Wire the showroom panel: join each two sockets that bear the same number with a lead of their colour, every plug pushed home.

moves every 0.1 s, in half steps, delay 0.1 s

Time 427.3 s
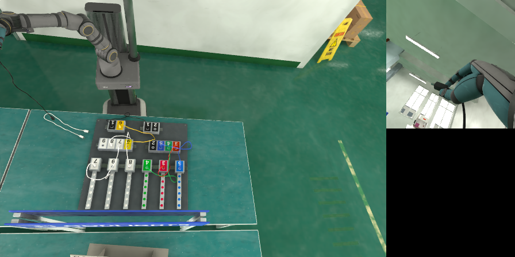C561 R350655403527520406492403477001t516530604i514550605m506538552e386706502

hold
hold
hold
hold
hold
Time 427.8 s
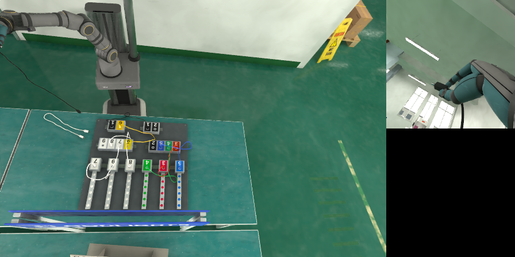C561 R353652403527518405493402479002t516529604i513551605m506538552e386706502

hold
R500502498
hold
hold
Rt498507498
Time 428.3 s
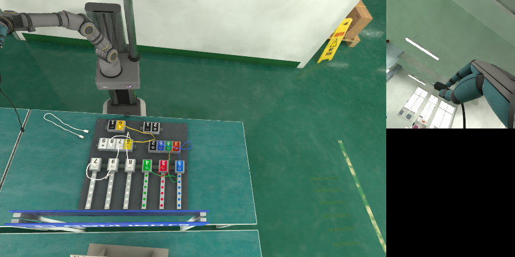C561 R353653403527518406493402479002t516529604i513551605m506538552e386706502

hold
hold
hold
hold
hold
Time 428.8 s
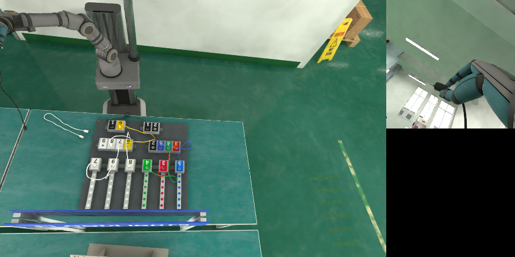C561 R353653403527518406493402479002t514529604i513551605m506538552e386706502

hold
hold
B501504500
B505513500
B509525500
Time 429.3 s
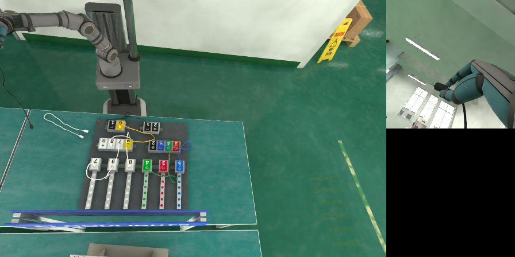C561 R353653403527518406492402479002t514529604i513551605m506538552e387706502

B513537500
B516547500
B518554500
B520558500
B521560500
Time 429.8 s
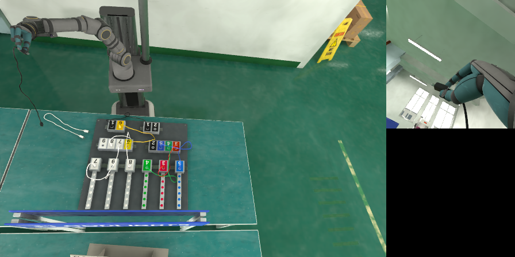C561 R378653398527518406493402479002t514529604i513551605m506538552e408706498

B521560501
B520557501
B518552500
B515544500
B512534500
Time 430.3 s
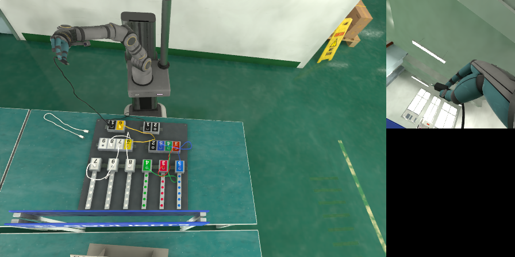C561 R410653392527518406493402479002t514529604i513551605m506538552e441706492

B508522500
B504510500
hold
hold
hold
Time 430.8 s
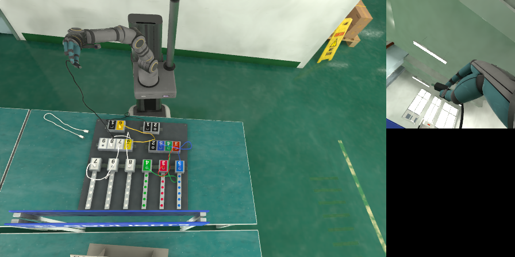C561 R418653391527518406493402479002t514529604i513551605m506538552e452706490

hold
hold
hold
hold
hold
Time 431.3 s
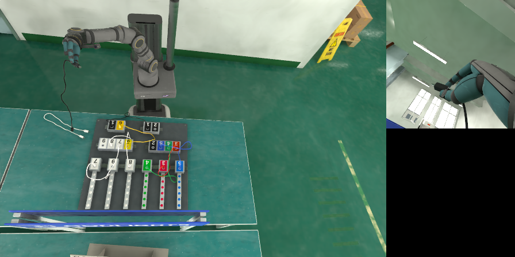C561 R418653391527518406493402479002t514529604i513551605m506538552e451706490

hold
R514500497500494500500
R530500498500488500500
R555498498500480502500
R573498499500472502500
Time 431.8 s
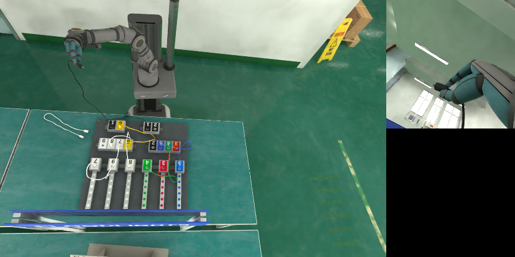C561 R421653391531518407494402479002t514529604i513551605m506538552e452706490

R595498498503464504500
R611498497503460504500
R624498499503456504500
R626498501501456504500
R627500503501456504500
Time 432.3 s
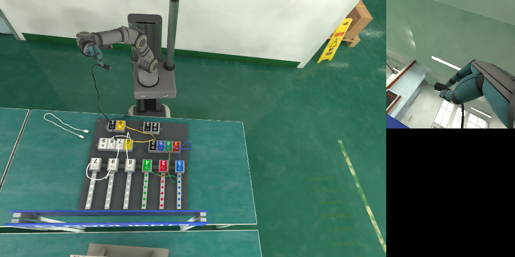C561 R445652391556520419502403477002t514529604i513551605m506538552e454706490

R625502503501458506500
R625504507501458506500
R626506511501460506500
R625506517501462506500
R626508521499462506500
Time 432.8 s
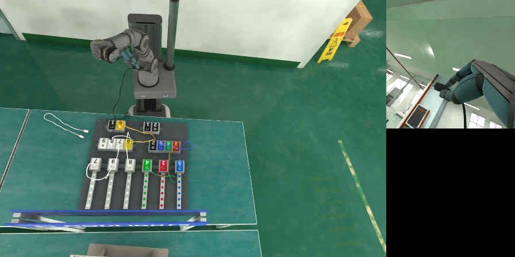C561 R471653393575523438512403479002t514529604i513551605m506538552e457706487

R623510526500464508500
R624512530500464508500t498507498
R622514534498466509500
R621516536498468509500
R620516541498470509500
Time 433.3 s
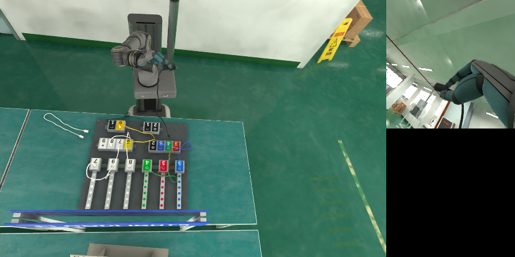C561 R502656400589528463524404485002t513529604i513550605m506538552e461706486

R618518541498472509500
R618518543498474509500t500509497i501490497
R618518545496474509500t501511496i502489496
R617518547496476509500t501509497i502491497
R617520547496476511500t500507498i501493498
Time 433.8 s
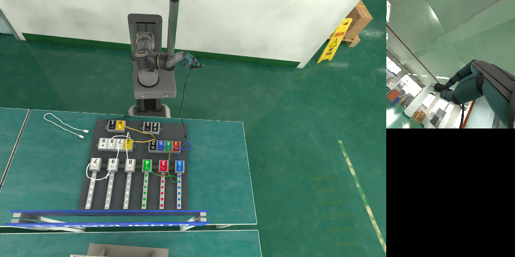C561 R526660409592533480532405492002t513529604i513550605m506538552e466706486

R617522547496478511500
R616526545494478511500t500510497i501491497
R614532546492478514500t500509497i501492497
R610538546490478514500t500508498
R608548545491480516500t500509497i501491497
